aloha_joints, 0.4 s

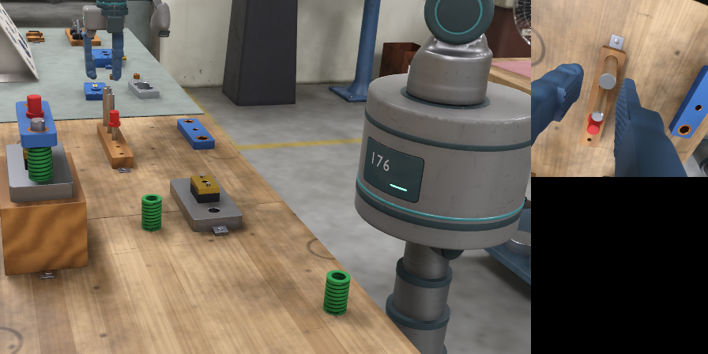R joints 54 60 59 0 62 -126, 457 -582 145, 0 1 -100, -95 30 1, 37. Torso joints 296. Base. Camera 1160 839 561, -59 -72 -38, -79 61 7
[0.938, 1.047, 1.024, 0.001, 1.075, -2.207, 0.41, 0.296, 0.000, 0.000, 0.000]

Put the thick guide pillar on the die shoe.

[0.937, 1.054, 1.029, -0.001, 1.057, -2.204, 0.41, 0.296, 0.000, 0.000, 0.000]
